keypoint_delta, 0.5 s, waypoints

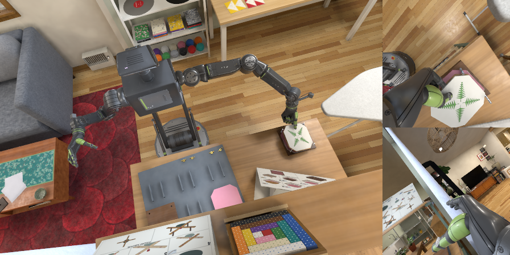R -670 1014 332, 79 8 -61, -56 -32 -77, 96, tips 15 -12 123, 21 106 124, 4 106 125, -13 107 122, -28 104 102. L 437 1313 548, 15 50 -85, 8 -87 -49, 0, tips 17 -40 124, 16 -54 125, 7 -45 63, -10 -43 56, -22 -42 51. Base. Camera 2226, -12 91 40, 99 14 0

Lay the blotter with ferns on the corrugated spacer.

R499500500501500500501501500 L500512501500500501500500501t500502500i500498500m500500500r500500500l500500500 B500500500
